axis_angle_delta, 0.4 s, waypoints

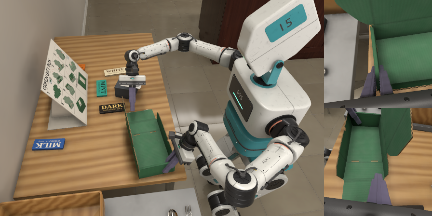R 575 -208 88, 8 60 -80, 100 -10 3, 0. L 466 122 34, 47 4 -88, 9 -100 0, 9. Base. Camera 623 712 1018, -15 -69 -71, -98 17 4

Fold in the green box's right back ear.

right position: 7.7 2.6 -4.2; rotation: 0.76 -0.05 -0.65 17.8; gripper: 0.0
left position: 0.0 0.0 -0.7; rotation: 0.30 0.46 0.83 0.1; gripper: 0.0
